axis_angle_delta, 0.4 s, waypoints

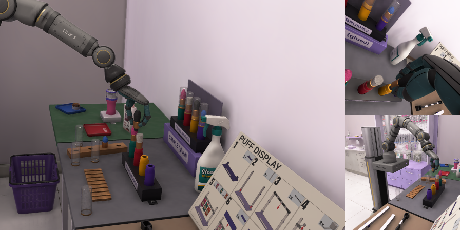R 589 -175 191, 0 -2 -100, 85 -53 1, 14, tips 12 26 104, 18 52 105, 3 53 105. Base. Camera 254 -1316 623, 35 88 -32, 94 -34 9

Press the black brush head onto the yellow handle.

position: 1.9 -4.4 -5.6; rotation: 0.07 -0.12 0.99 3.1; gripper: 0.0; thumb: 0.1 1.3 -0.4; index: 0.0 -0.7 -0.2; middle: 0.0 -0.4 -0.1
base: 0.0 0.0 0.0
